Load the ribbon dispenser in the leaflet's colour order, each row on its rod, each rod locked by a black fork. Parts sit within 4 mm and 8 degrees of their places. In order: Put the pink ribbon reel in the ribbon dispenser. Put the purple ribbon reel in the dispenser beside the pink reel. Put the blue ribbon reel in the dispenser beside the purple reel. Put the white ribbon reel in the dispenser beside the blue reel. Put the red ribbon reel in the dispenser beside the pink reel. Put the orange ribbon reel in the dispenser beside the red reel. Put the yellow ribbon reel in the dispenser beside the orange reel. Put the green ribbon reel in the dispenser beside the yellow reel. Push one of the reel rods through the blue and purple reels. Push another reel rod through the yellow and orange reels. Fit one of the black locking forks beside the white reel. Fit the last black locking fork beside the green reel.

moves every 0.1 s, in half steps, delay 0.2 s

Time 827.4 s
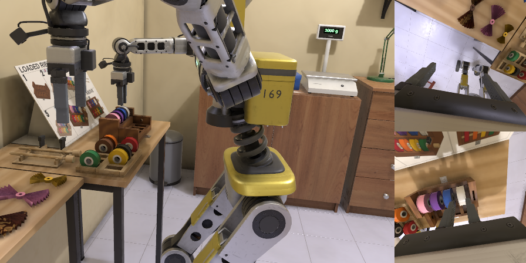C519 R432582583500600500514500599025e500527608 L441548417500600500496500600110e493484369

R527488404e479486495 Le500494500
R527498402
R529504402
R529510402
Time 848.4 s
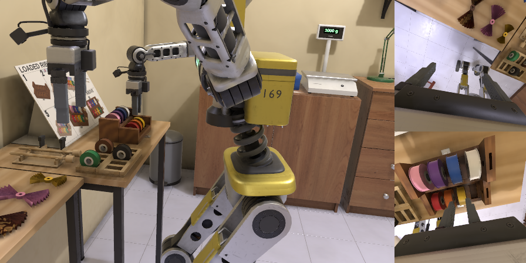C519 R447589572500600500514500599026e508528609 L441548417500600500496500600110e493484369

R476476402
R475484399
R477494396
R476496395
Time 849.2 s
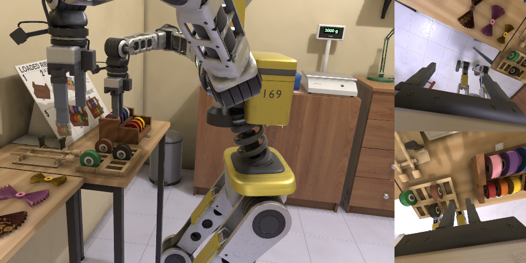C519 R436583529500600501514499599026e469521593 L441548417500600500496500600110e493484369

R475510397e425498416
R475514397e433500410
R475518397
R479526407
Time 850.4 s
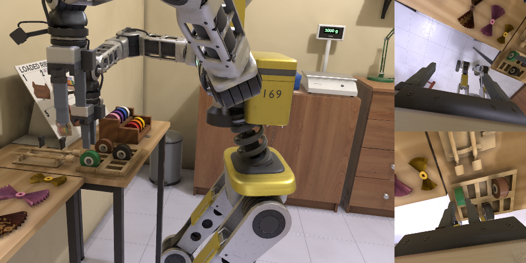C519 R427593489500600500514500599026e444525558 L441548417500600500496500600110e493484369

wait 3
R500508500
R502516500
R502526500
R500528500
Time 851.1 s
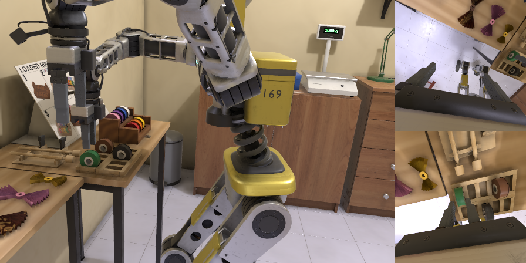C519 R427595489500600500514500599026e443526558 L441548417500600500496500600110e493484369

R500524500
R500514500
R500506500
hold
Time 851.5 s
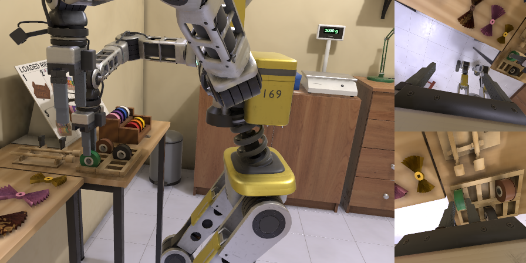C519 R427600489500600500514500599026e443529558 L441548417500600500496500600110e493484369

R500500500500500500474
hold
hold
hold
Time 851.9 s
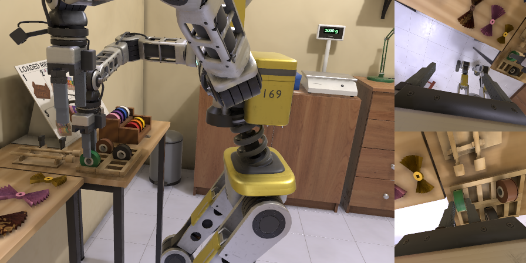C519 R427600489500600500514500599019e443529558 L441548417500600500496500600110e493484369

R500498500
R500484500
R500466502
R503440513
R507422530
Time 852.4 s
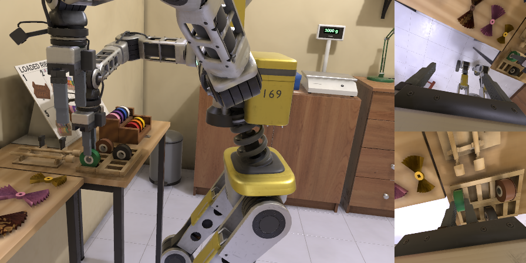C519 R427597489500600500514500599019e443527558 L441548417500600500496500600110e493484369

R514430561
R520452589
R524468605e556478592
R526474607
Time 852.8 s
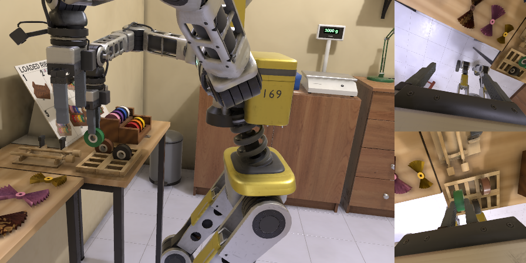C519 R430583502499600500514500599019e450520571 L441548417500600500496500600110e493484369

R526478607
R524482608
R524486608
R526488609
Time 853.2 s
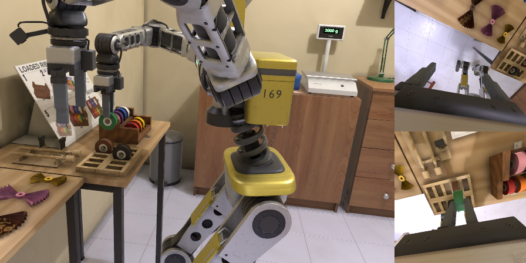C519 R435578524500600499514501599019e466519590 L441548417500600500496500600110e493484369

R525488611
R523490610
R523494610
R526498609
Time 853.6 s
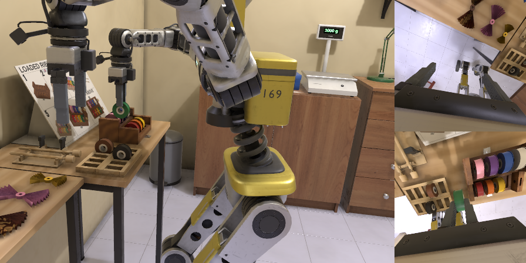C519 R440575548500600499514501599019e487523604 L441548417500600500496500600110e493484369

R526502609
R524508608
R521520602
R520532587
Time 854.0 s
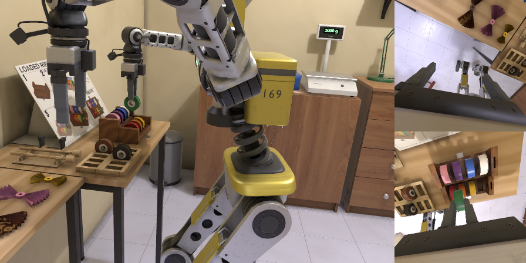C519 R446575571500600499514501599019e507528609 L441548417500600500496500600110e493484369

R515534559
R506530528e519508498
R502518511e505508497
R500506502
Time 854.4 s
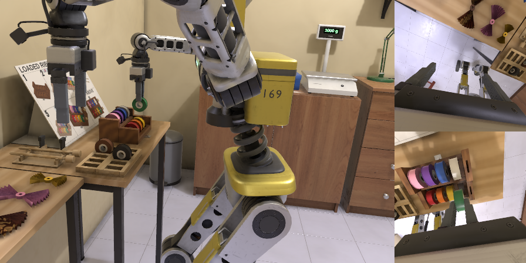C519 R449582585500600500514500599019e517530609 L441548417500600500496500600110e493484369

hold
hold
hold
R500512500
R500526500
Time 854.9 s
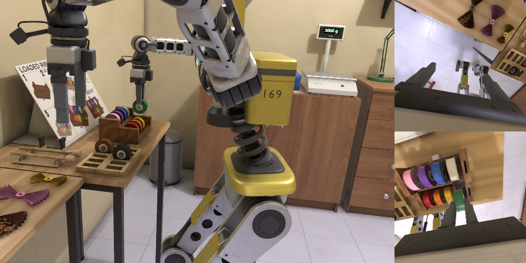C519 R449583585500600500514500599019e517530609 L441548417500600500496500600110e493484369

R500544500
R499556498
R500552500
R500540500
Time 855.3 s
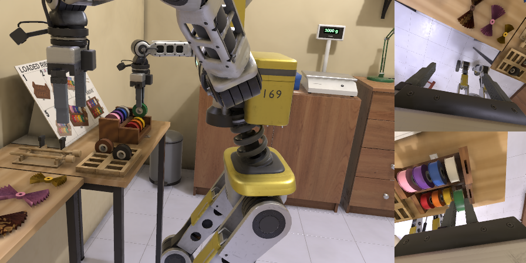C519 R449590585500600500514500599019e516530609 L441548417500600500496500600110e493484369

R500528500
R500520500
R500510500
R500502500500500500510
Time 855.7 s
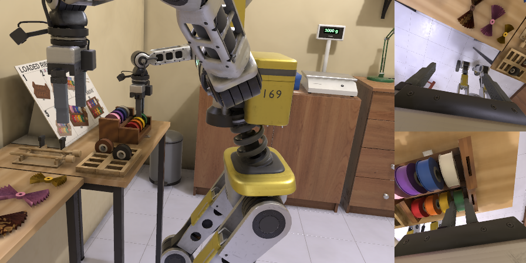C519 R449598585500600500514500599019e516530609 L441548417500600500496500600110e493484369

R500502500500500500506
hold
hold
R500500500
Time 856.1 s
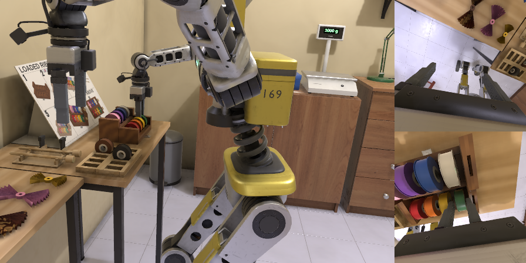C519 R449599585500600500514500599025e515530609 L441548417500600500496500600110e493484369

R500486500
R499468498500502500500
R490452481500512500500
R483446461500526500500
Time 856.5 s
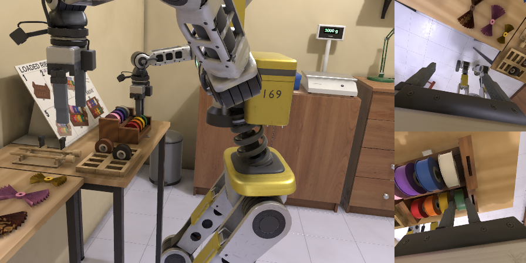C519 R449595585500600500515500599025e516530609 L441548417500600500496500600110e493484369

R476456447500544500500
R473474440500560500504
R471488440500568500500
R473494440500570500500
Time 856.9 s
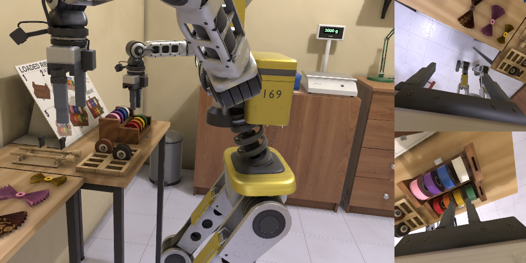C519 R444586574500600500544500590029e507528609 L441548417500600500496500600110e493484369

R475494443500570500500e444488487
R474496445498570500500e444486485
R474498446498570501500e446484483
R474500446500570502500
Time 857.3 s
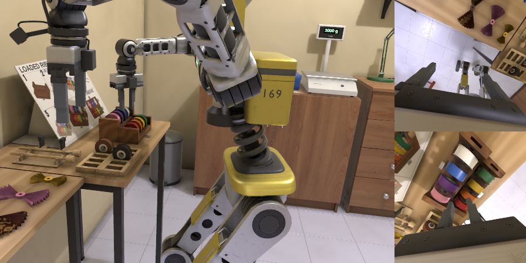C519 R438585562500600500582499557029e495526606 L441548417500600500496500600110e493484369

R476500447500570500500
R476500447500570500500
R476502447500570502500
R476504447500570502500
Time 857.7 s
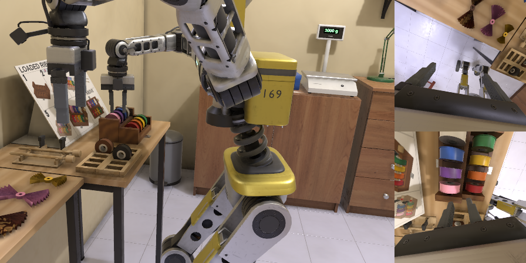C519 R433585551500600501600500508029e483524602 L441548417500600500496500600110e493484369

R475504449500570500500
R475504449500570500500e450492468
R476506447500570502500e451490464
R476506447500570502500
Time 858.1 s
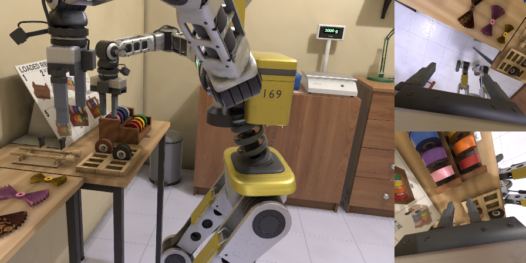C519 R428586539500600501591500458029e471523595 L441548417500600500496500600110e493484369

R476508447498570500500
R474510445498570500500
R474512445500570502500
R474514445500570502500
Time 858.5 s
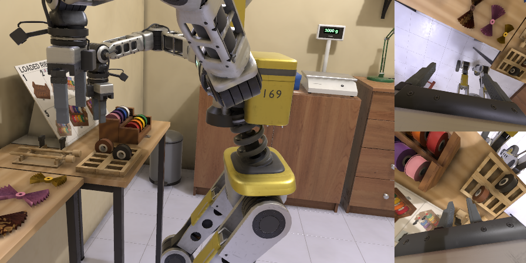C519 R422588528501600500558500418029e461522587 L441548417500600500496500600110e493484369

R473518442500570500500e459498449
R473522440500568500500e460500445
R471528440500558502500e462510444
R474538445500544502500e466522445
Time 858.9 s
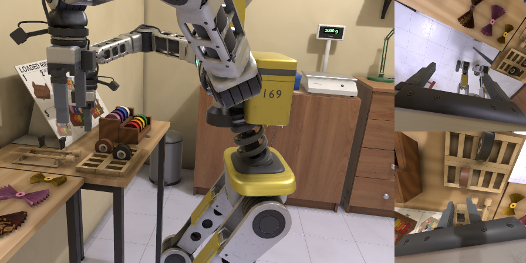C519 R416592515500600500510500401029e452523576 L441548417500600500496500600110e493484369

R482538463500524500500
R492532482500508500500
R496518493
hold
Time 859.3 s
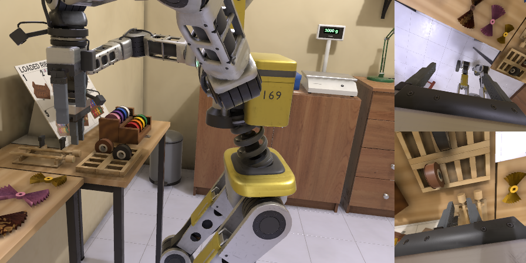C519 R412599507500600501489501401029e447527567 L441548417500600500496500600110e494485369

hold
hold
hold
R500510500
R502522500
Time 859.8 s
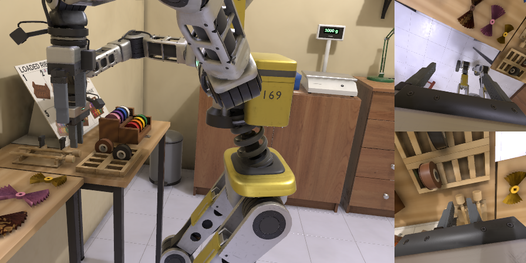C519 R412600506500600500489500401029e447527567 L441548417500600500496500600110e494484369

R502534500
R500538500
R500532500
R500520502
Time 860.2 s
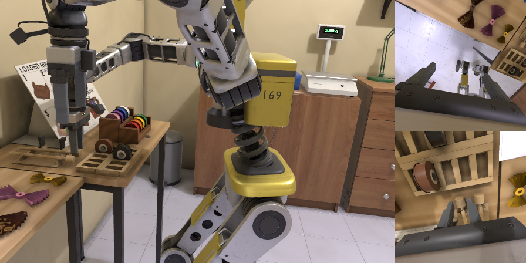C519 R412606506500600500489500401029e447530566 L441548417500600500496500600110e494484369

R500508500
hold
hold
R500500500500500500470
